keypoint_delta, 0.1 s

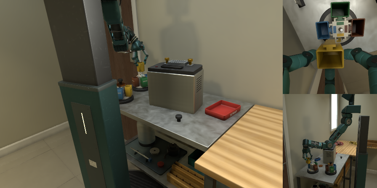R -36 296 1388, 7 100 -7, -99 8 11, 36, tips 0 -32 152, 29 17 152, -11 6 149. Base. Camera 470, -3 36 93, 100 9 0

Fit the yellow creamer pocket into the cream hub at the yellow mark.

R477510501492498489522499485t500511497i486489495m504499498 B500500500
